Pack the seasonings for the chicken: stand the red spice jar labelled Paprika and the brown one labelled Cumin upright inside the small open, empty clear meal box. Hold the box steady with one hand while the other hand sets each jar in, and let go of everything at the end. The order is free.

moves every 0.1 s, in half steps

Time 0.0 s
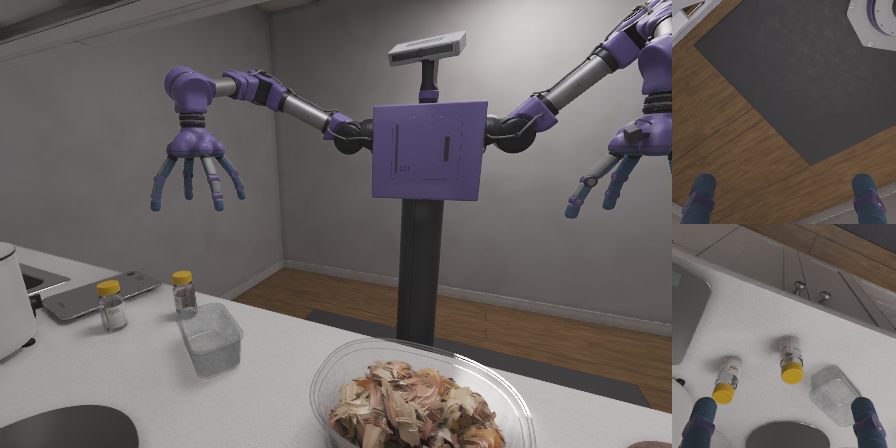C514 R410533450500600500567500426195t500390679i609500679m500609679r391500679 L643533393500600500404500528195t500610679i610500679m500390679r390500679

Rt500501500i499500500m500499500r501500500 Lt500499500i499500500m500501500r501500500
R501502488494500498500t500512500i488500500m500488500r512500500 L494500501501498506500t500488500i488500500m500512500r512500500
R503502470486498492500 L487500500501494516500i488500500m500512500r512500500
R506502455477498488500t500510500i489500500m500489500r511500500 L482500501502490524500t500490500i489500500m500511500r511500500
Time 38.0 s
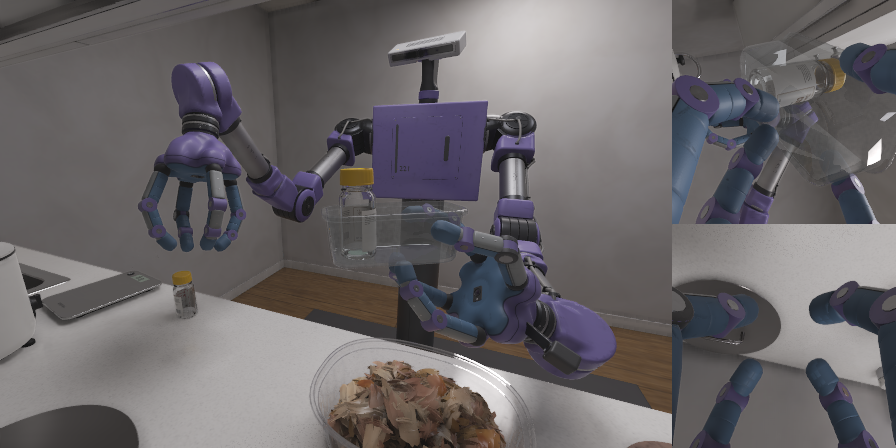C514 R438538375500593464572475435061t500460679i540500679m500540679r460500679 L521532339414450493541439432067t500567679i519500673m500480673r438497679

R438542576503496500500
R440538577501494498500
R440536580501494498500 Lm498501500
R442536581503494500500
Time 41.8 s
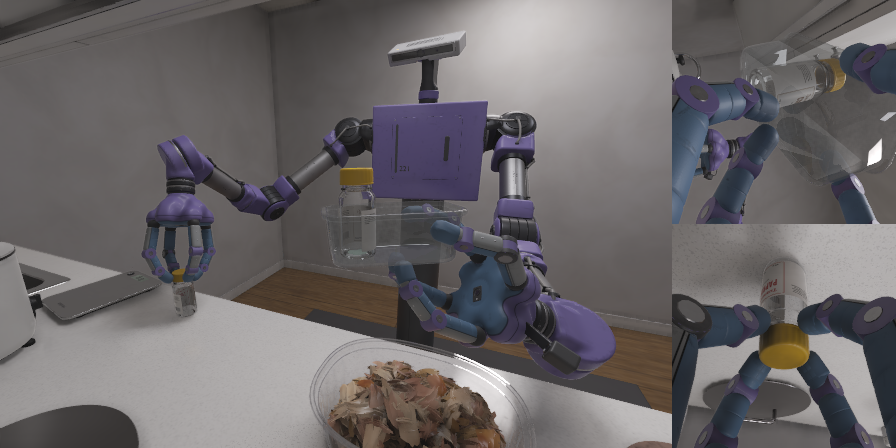C514 R412566408504594466577476441036t500472679i528500679m500528678r472500678 L521532339414450493541439432067t500567679i519500673m500480674r438497679

R526444469
R542448447500502500500
R556450429500504500500t500504498i493499497m500495498r505500498
R559450424502504501500t500505498m500494498r506500498
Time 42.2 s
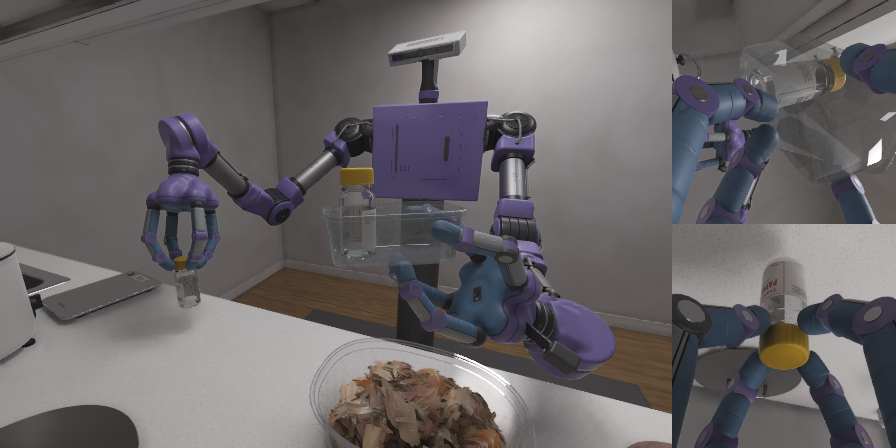C514 R421555397504594466576475440036t500472679i528500679m500528678r472500678 L521532339414450493541439432067t500567679i519500673m500480674r438497679

R560448423502506501500i492499497
R562448424
R562450424499504502500
R561450426499504502500m500494497
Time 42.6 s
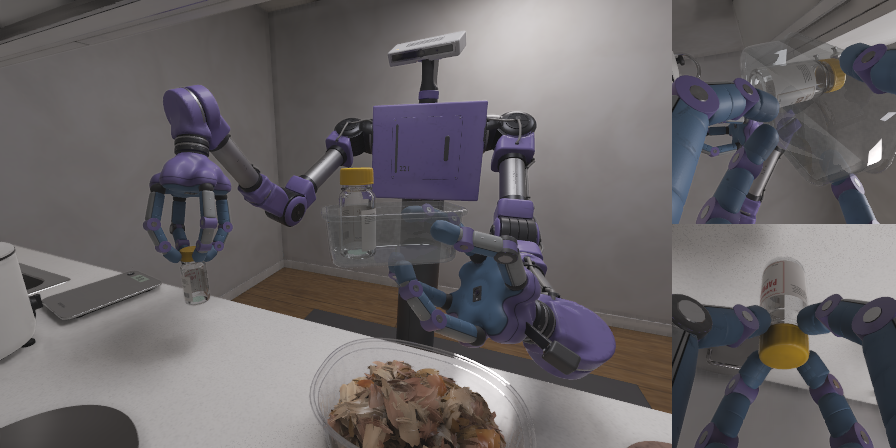C514 R434545380502594466574476437035t500472679i527500679m500528678r472500679 L521532339414450493541439432067t500567679i519500673m500480674r438497679

R562450427499506502500
R566448429
R568444433500504500500
R567440438500504500500
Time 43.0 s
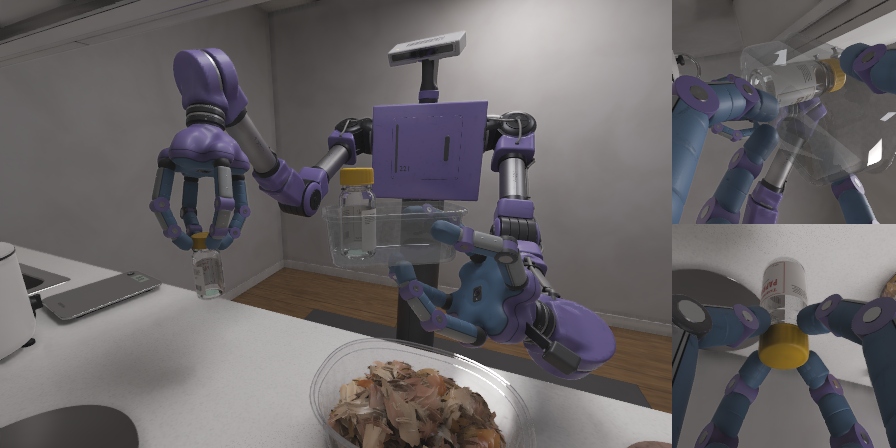C514 R448533365501594467572476435035t500472679i527500679m500527678r472500679 L521532339414450493541439432067t500567679i519500673m500480674r438497679

R569438442499504502500
R571436448497506500500
R573434452 Lm497501499
R574432458
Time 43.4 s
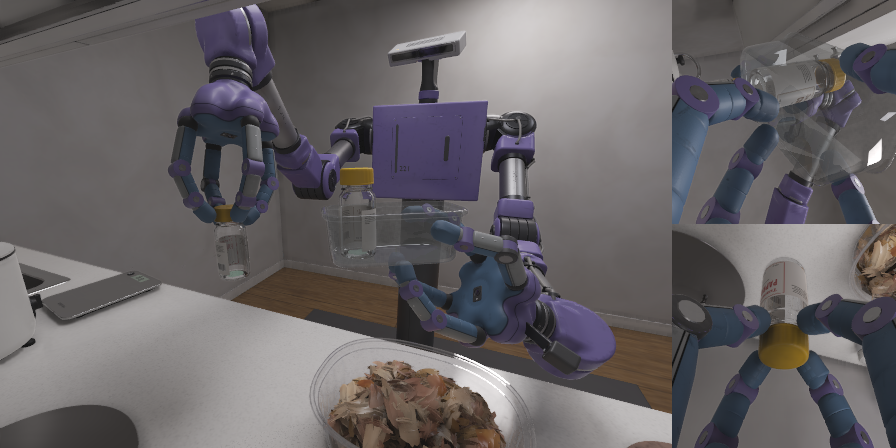C514 R463519354500594466570476433035t500472679i527500679m500527678r472500679 L521532339414450493541439432067t500567679i519500673m500480673r438498679

R573430462499502502500
R573426469
R572422474
R570420480
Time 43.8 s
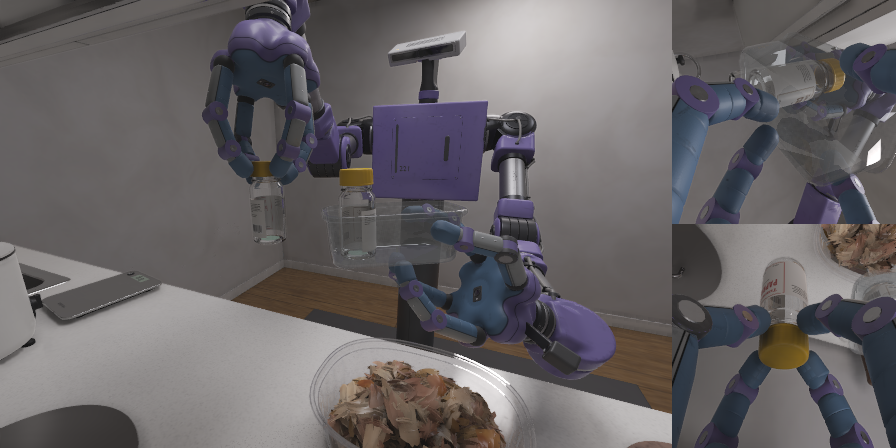C514 R478503347499594466570476432035t500472679i527500679m500527678r472500679 L521532339414450493541439432067t500567679i519500673m500480673r438498679

R569418484i492499496m501495498r506501497
R570414490498498499500
R568414496498496499500
R568416499500494500500
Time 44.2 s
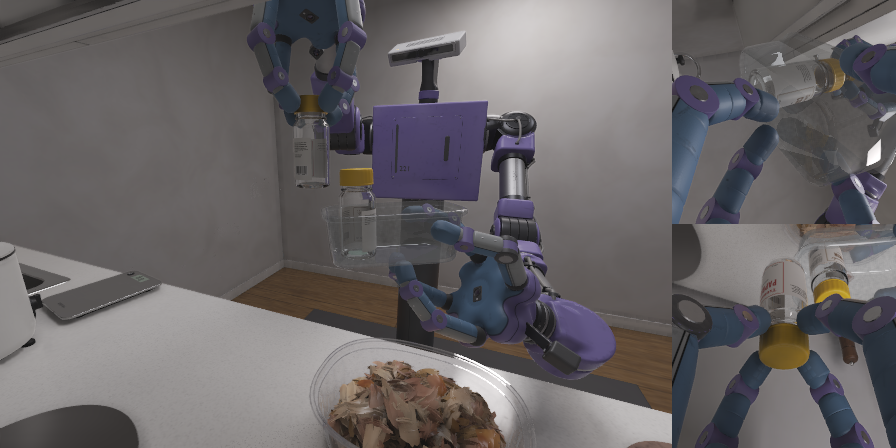C514 R493485345500594466571476434035t500472679i528500679m501527678r473500678 L521532339414450493541439432067t500567679i519500673m500480673r438498679

R576428495500490500500
R586446492498486499500
R591484488498480499500
R591516485498478499500
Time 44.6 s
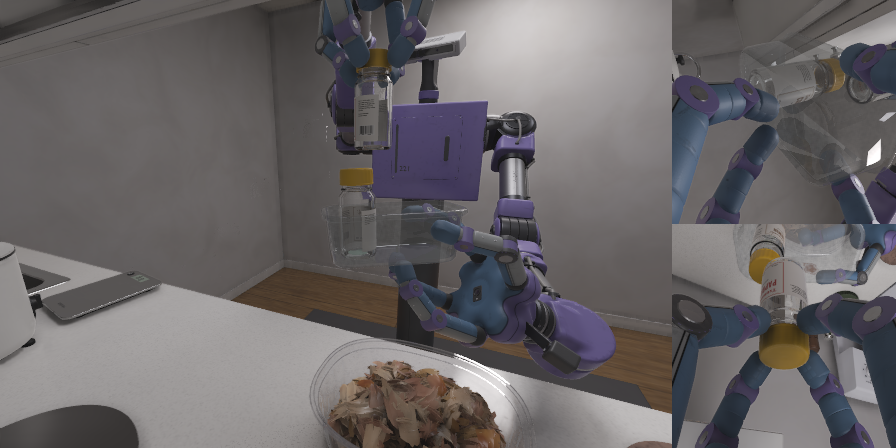C514 R512477343504594466578476442035t500472679i528500679m501527678r473500678 L521532339414450493541439432067t500567679i519500673m500480673r438498679

R576540482500480500500
R556546482500484500500
R538544486498488499500
R526534489498492499500
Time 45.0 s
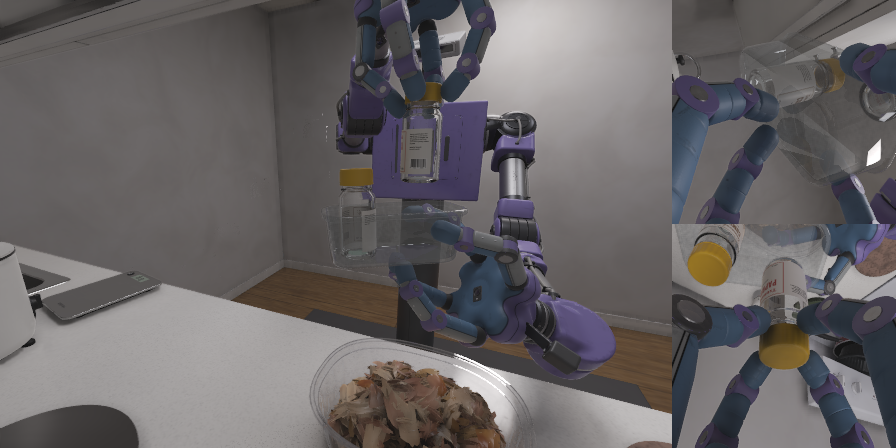C514 R523487340508594466584476451035t500472679i528500679m501527678r473500678 L521532339414450493541439432067t500567679i519500673m500480673r438498679

R515520494
Rt500505497m499495498
hold
R499498502
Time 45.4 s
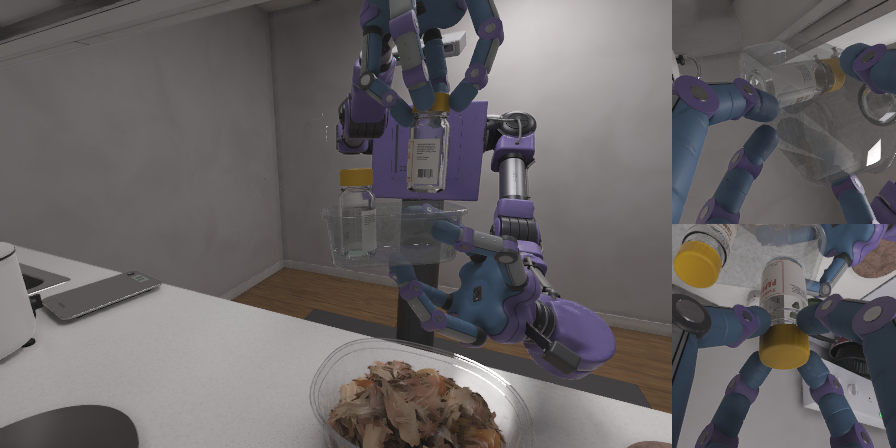C514 R524488339508594466584476452035t500473678i527500679m500528678r473500678 L521532339414450493541439432067t500567679i519500673m500480673r438498679

hold
hold
R496526502
R494554505
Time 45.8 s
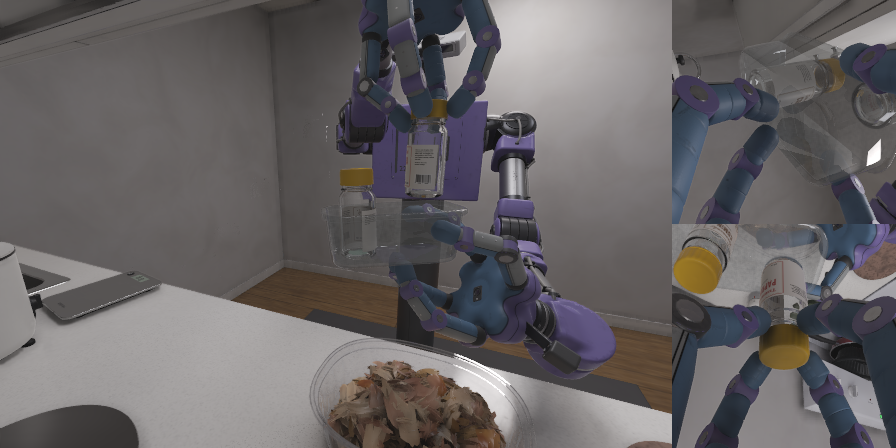C514 R524492340508594466584476452035t500473678i527500679m500528678r473500678 L521532339414450493541439432067t500567679i519500673m500480673r438498679

R495568504 Lm497500500
R497562500
R500548500r506499498
R500534500
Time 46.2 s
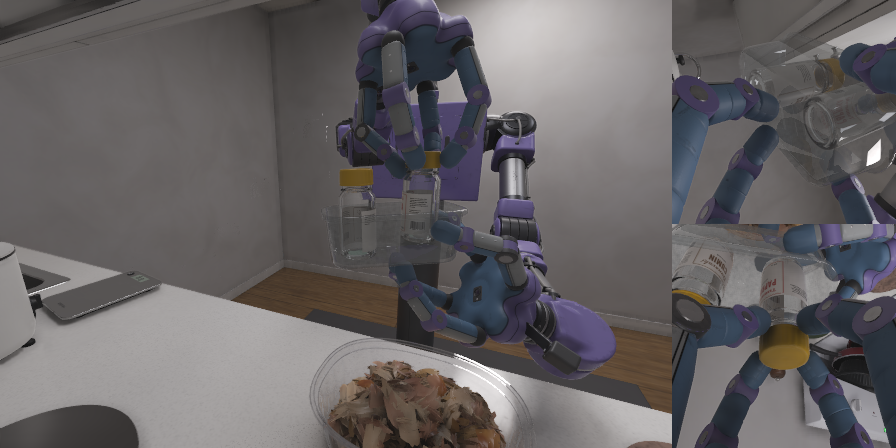C514 R523504340508594466584475452035t500473678i527500679m500527678r472500678 L521532339414450493541439432067t500567679i519500673m500480673r438498679

R502524501
R502518501t500504499i494499498m500496499r505500498
R500512500t500501499i498500499m500499499r502500499
Rt500499500i501500500m500501500r499500500
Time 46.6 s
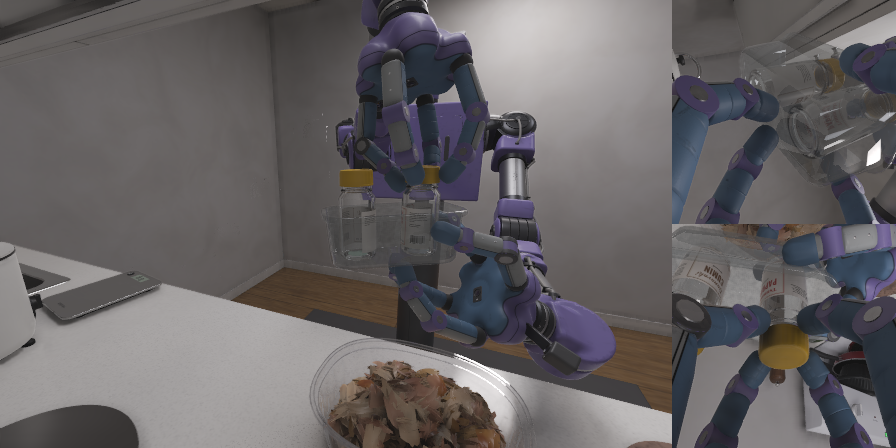C514 R523507340508594466584475452036t500472678i528500679m500528678r472500679 L521532339414450493541439432067t500567679i519500673m500480673r438497679

R500500500t500497500i503500500m500503500r497500500
Rt500495500i505500500m500505500r495500500
Rt500490500i511500500m500510500r489500500
Rt500492500i509500500r491500500
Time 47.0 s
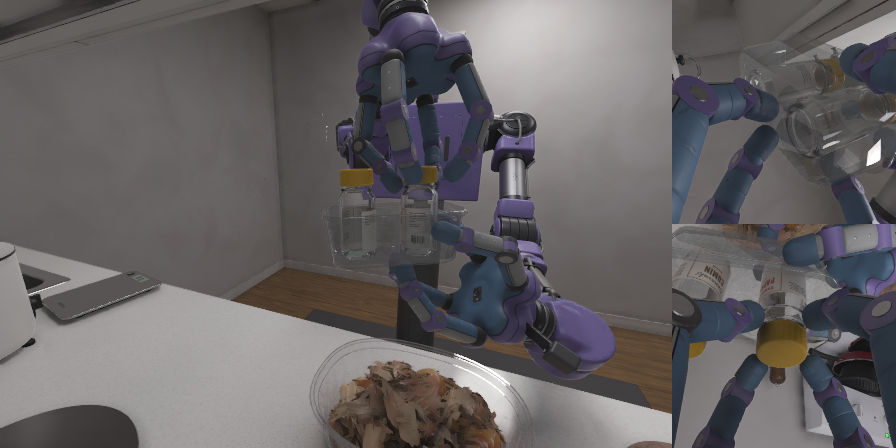C514 R523507340508594466584476452051t500464679i535500679m500535678r465500679 L521532339414450493541439432067t500567679i519500673m500480673r438497679

Rr494500500
Ri502500500
hold
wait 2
R500476500t500488500i513500500m500512500r488500500
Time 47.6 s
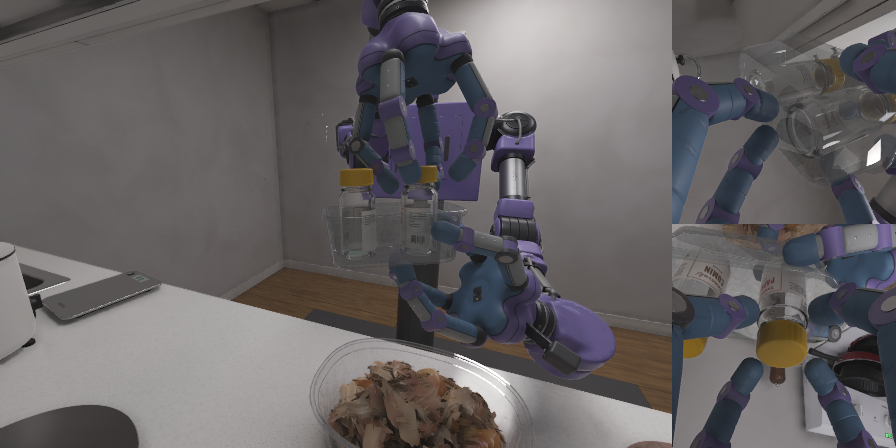C514 R523507340508594466584476452058t500461679i539500679m500539679r461500679 L521532339414450493541439432067t500567679i519500673m500480673r438497679

R494454501501500498500t500476500i524500500m500524500r476500500
R470460503505506496500t500466500i534500500m500534500r465500500
R445486504508512493500t500464500i537500500m500537500r462500500
R432504501510516490500
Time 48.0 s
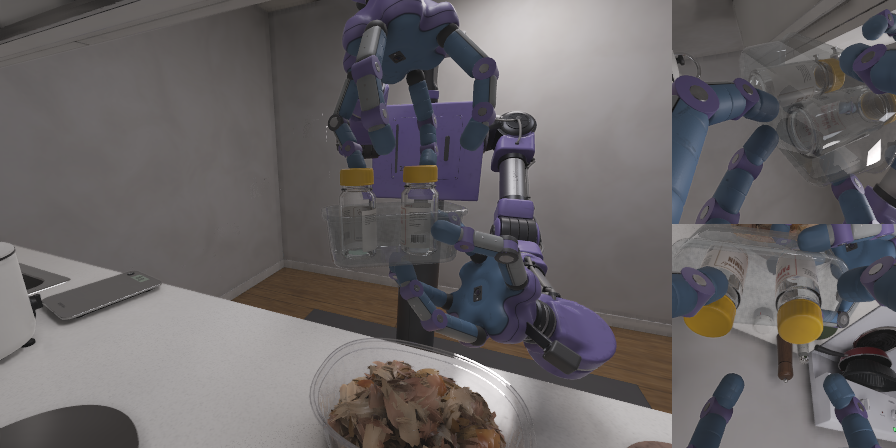C514 R518501340509595469581475448124t500427679i571500679m500571679r429500679 L521532339414450493541439432067t500567679i519500673m500480673r438497679

R433512502510516490500
R445512504508514493500
R456512502505510494500m500502500r499500500
R474506501
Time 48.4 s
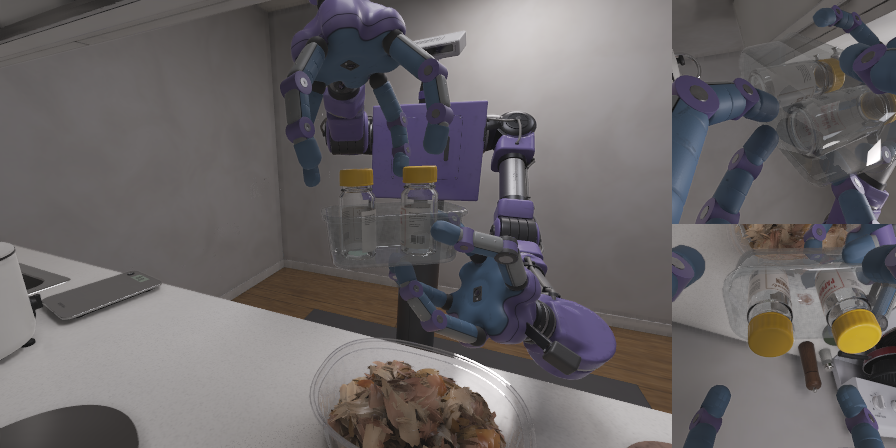C514 R506503341511596474575474439151t500414679i585500679m500585679r414500679 L521532339414450493541439432067t500567679i519500673m500480673r438497679

R492502501501502498500
hold
hold
R499524494
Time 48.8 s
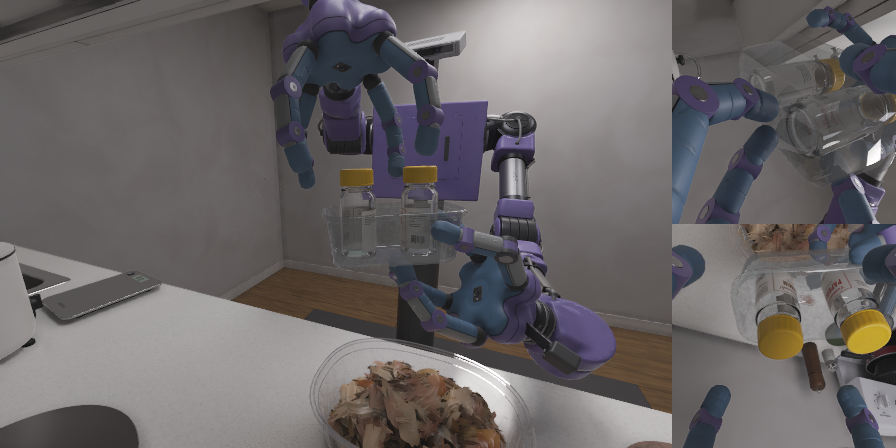C514 R504503341512596474573474437151t500414679i585500679m500585679r414500679 L521532339414450493541439432067t500567679i519500673m500480673r438497679

R500546490 Lm498500501
R501562486500498500500
R502562484
R502556487
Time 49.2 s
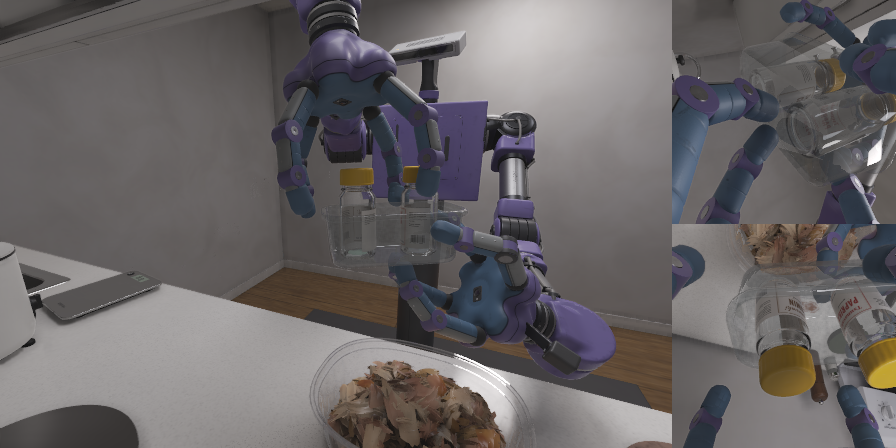C514 R505515338513596474574474438151t500414679i585500679m500585679r414500679 L521532339414450493541439432067t500567679i519500673m500480674r438497679

R503544490
R502534491
R500526493
R501514496
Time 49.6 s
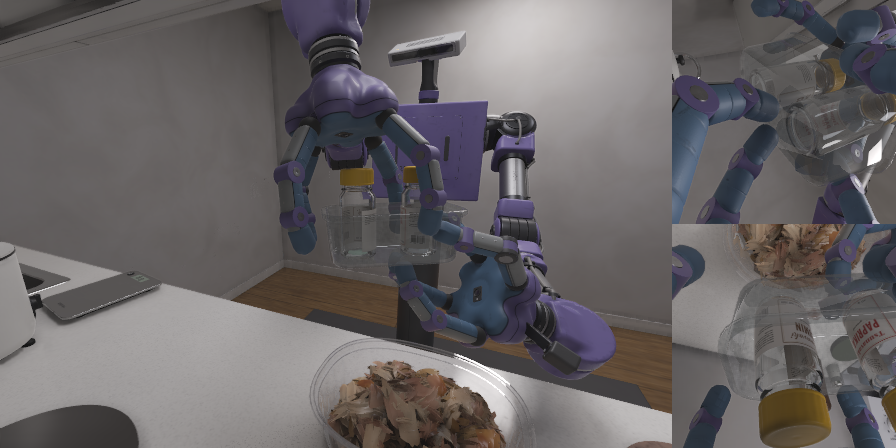C514 R505523336513596474574474438151t500414679i585500679m500585679r414500679 L521532339414450493541439432067t500567679i519500673m500480674r438497679

R500504500
hold
Rt500507500i494500500m500494500r506500500
Rt500513500i488500500m500488500r512500500
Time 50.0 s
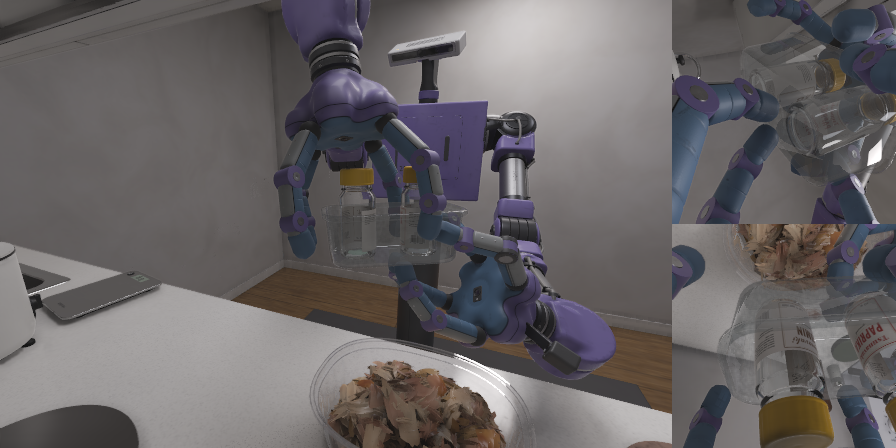C514 R505524336513596474574474438149t500416679i585500679m500585679r415500679 L521532339414450493541439432067t500567679i519500673m500480674r438497679

Ri488500500m500488500
Rt500507500i488500500m500488500r512500500
Rt500503500i488500500m500488500r512500500
Rt500503500i501500500m500488500r512500500
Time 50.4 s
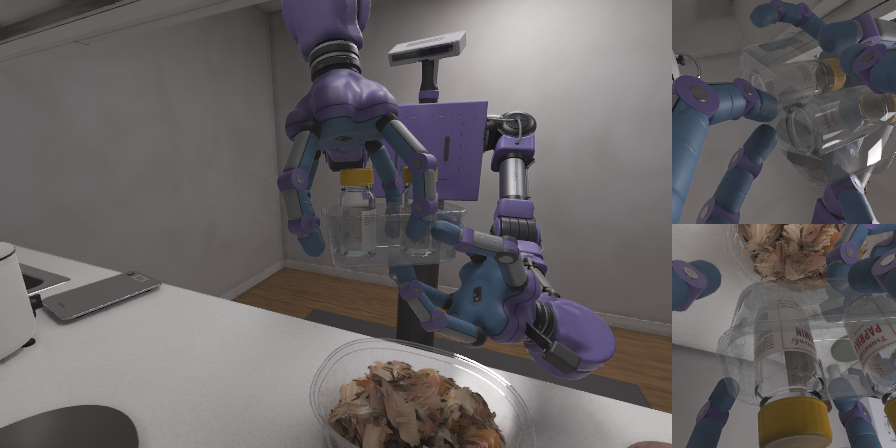C514 R505524336513596474574473438123t500427679i573499679m500570679r430500679 L521532339414450493541439432067t500567679i519500673m500480674r438497679

R500500500t500509500m500488500r512500500
Rt500511500m500502500r512500500
Rt500512500r512500500
Rt500512500r512500500
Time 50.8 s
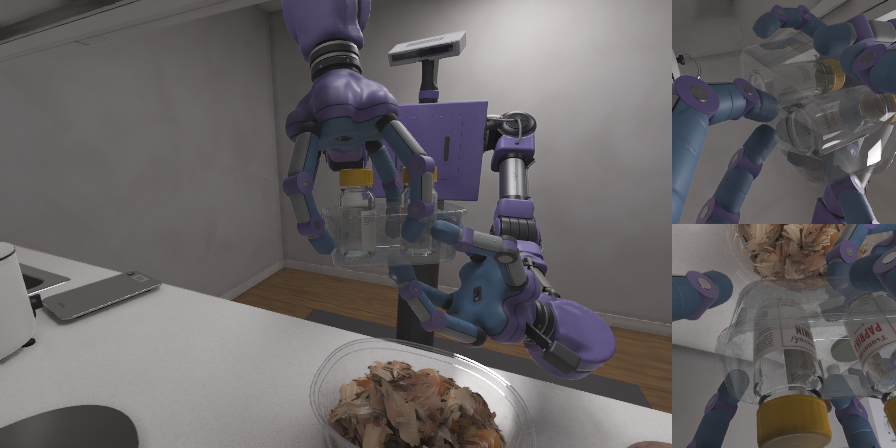C514 R505524336513596474574474438109t500438679i576499679m500567679r444500679 L521532339414450493541439432068t500567679i519500673m500479674r438497679

Rt500512500i500501500r512500500
Rt500512500r512500500
Rt500512500r506500500
Rr506500500
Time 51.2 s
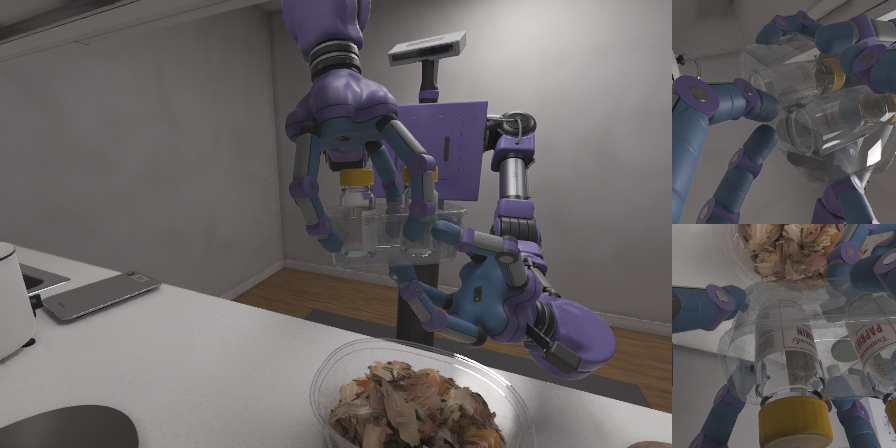C514 R505524336513596474574474438097t500452679i576500679m500569679r457500679 L521532339414450493541439432068t500567679i519500673m500479674r438497679

Rt500502499i496500500m500496500r504500499
Rt500504498i490500500m500490499r509500497
Rt500507496i485500499m500484498r513500495
Rt500509497r513500495
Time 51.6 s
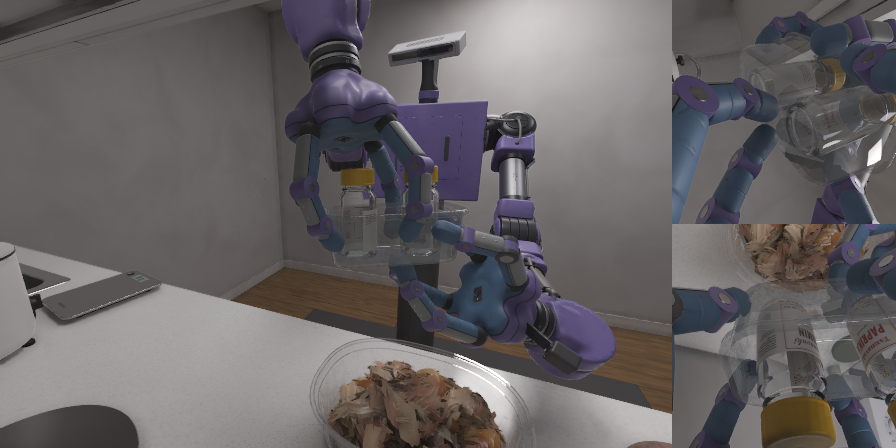C514 R505524336512596474574474438091t500453679i572499679m499564678r459500679 L521532339414450493541439433068t500567679i519500673m500480674r438497679

Rt500509497m501490499
Rm502492499
Rr512499495
hold
Lm497501499
Lt500493499m498501499r510504498
Lt500498500m499500500r504502500
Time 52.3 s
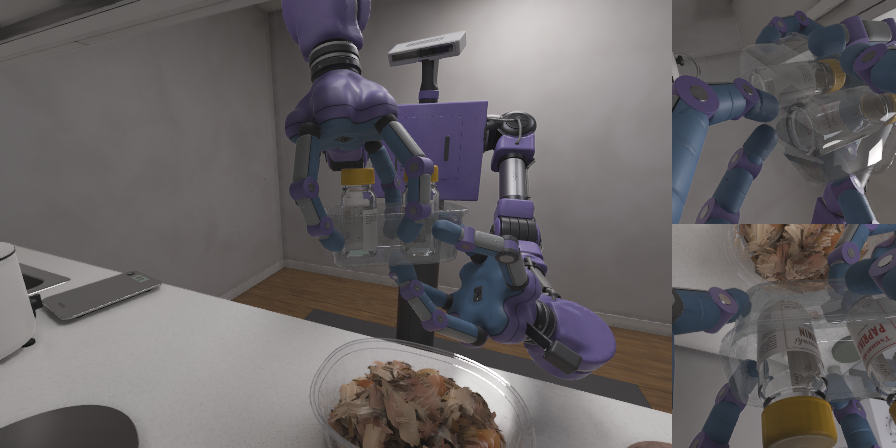C514 R505524336512596475574474438090t500454679i572499679m499563678r459500678 L521532339414450493541439433068t500567679i519500673m500479674r438497679

Rr512498496 Lt500501500i501500500m500499500r499500500
Lt500503500i504500500m500497500r497501500
Lt500505500i506500501m500494501r495501500
Lt500517500i533500504m500468504r482503500
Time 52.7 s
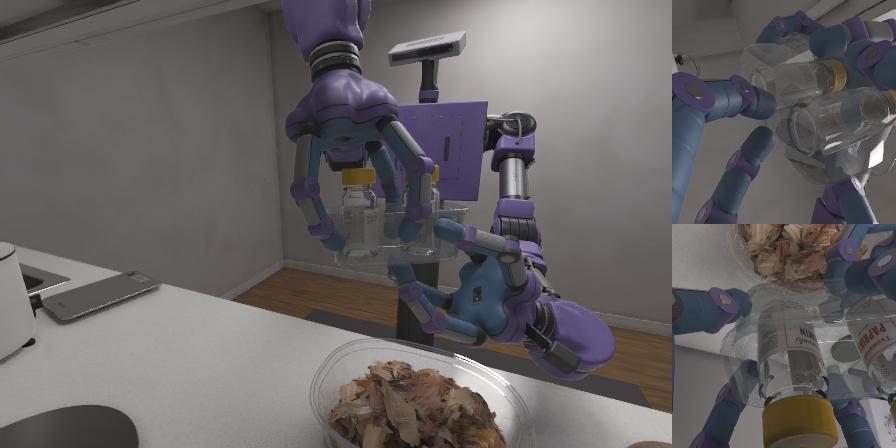C514 R505524336513596474574474438089t500454678i572498679m499563678r460500678 L521532339414450493541439433076t500572679i523500674m500475674r435497679

Rr511496496 Lt500528500i550500507m500446505r467504499
Lt500529500i560500505m500444505r457504497
Lt500515500i543500501m500458501r472502497
Lt500501500r496500500
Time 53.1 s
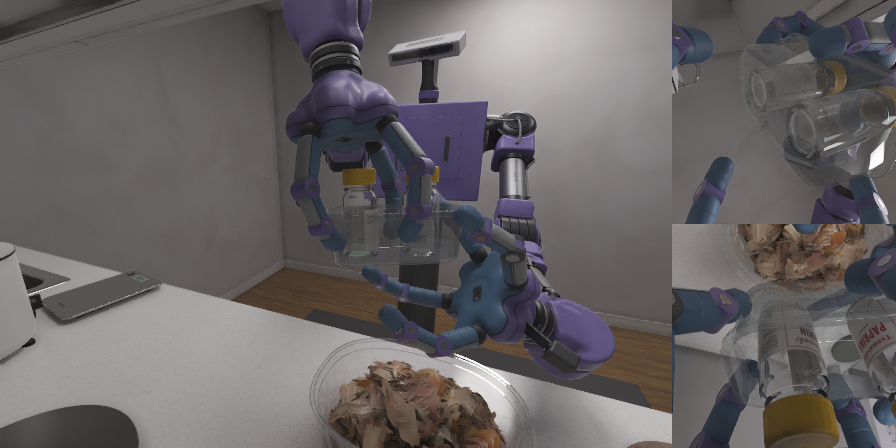C514 R505524336512596474574474438089t500454678i572498679m499562678r460500678 L521532339414450493541439432165t500601679i583500680m500416680r395501677

Lt500492500i510500499r512499502
Rm501493499r510495497 Lt500490500i504500499r515499502
R497500500500502500500 L503500500
R486508509500506500500 L523500502
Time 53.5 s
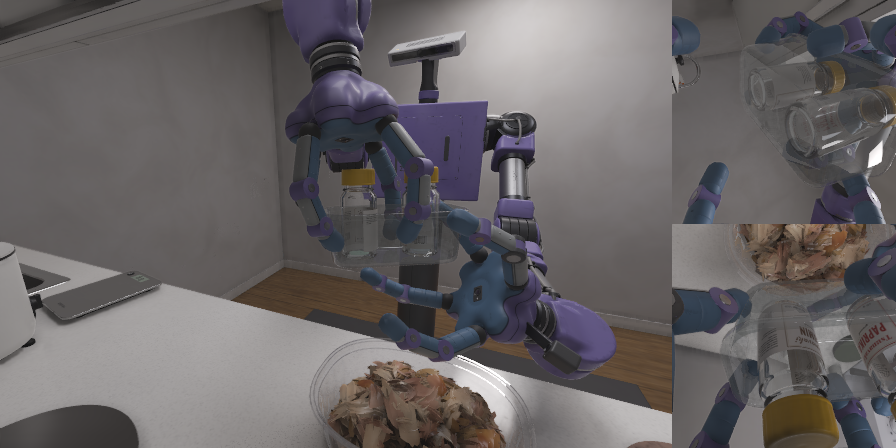C514 R504524337512596474573474437089t500454678i572498679m499562678r460500678 L521532339414450493541439432159t500590679i589500679m500411679r409500679

R473518520501512498500 L545500504
R460528527501516498500 L554500505
R449536532500520500500m501494499r511494496 L554500505m500499500
R441542536500524500500 L546500505
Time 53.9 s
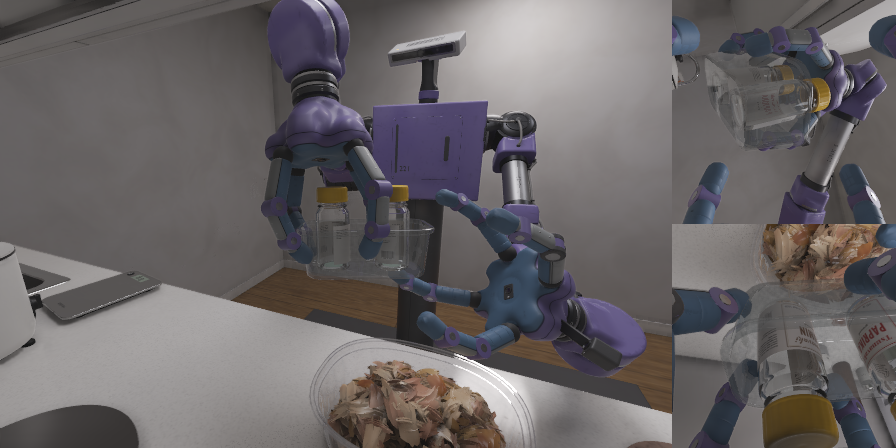C514 R495531343508596472564473428089t500454679i571498679m499562678r460499678 L533532340414450493541439432159t500590679i589500679m500411679r410500679

R437544540501526498500 L540500503
R434544541503526500500 L533500502
R434546541503526500500 L528500503
R436546539503526500500
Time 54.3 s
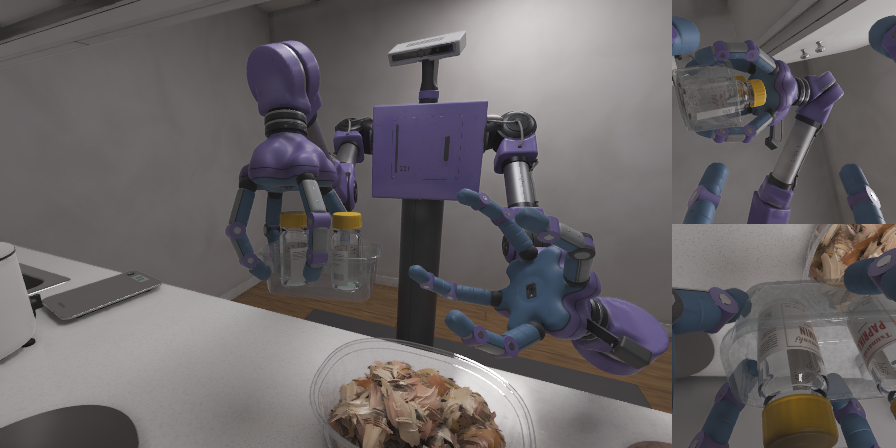C514 R481541352503596472549474417089t500454679i571498679m499562678r460499678 L539532340414450493541439432159t500590679i589500679m500411679r410500679

R434546541503526500500
R434544541500526500500 L500500500
R437544540500526500500
R437546540503526500500
